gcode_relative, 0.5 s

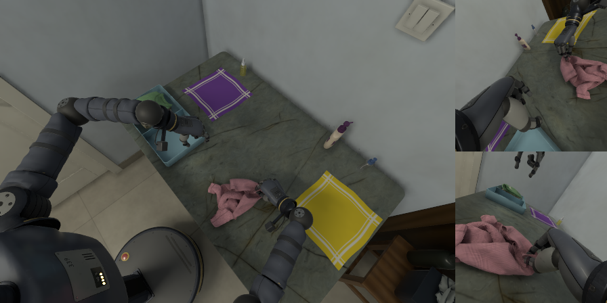R 653 -103 46, -7 40 -91, 25 89 37, 0, tips 15 38 124, 16 53 126, 6 45 63, -10 43 56, -22 42 51. L 564 155 213, 0 0 -100, -89 46 0, 33, tips 15 -13 124, 15 -80 125, 7 -44 74, -10 -41 66, -21 -39 60. Base. Camera 422 -203 876, 27 34 -90, 76 -65 -2

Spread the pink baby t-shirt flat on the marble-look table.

T1 G91 G1 X7.3 Y-2.1 Z-7.5 A0.6 B0.1 C-0.3 S0.1
T2 G91 G1 X0.0 Y0.0 Z0.0 A0.0 B0.0 C0.0 S33.2
